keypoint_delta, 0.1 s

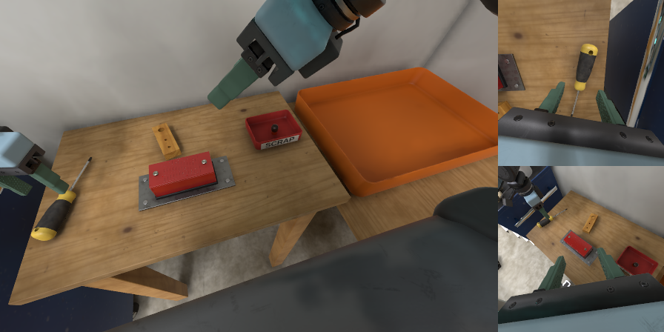R -19 137 227, -62 74 25, 38 0 93, 60. L -389 328 189, 0 100 0, -100 0 -4, 60. Base. Camera 399, 0 81 59, 100 0 0

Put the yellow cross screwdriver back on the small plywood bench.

R500500500 L501460495500500500500500500 B500500500
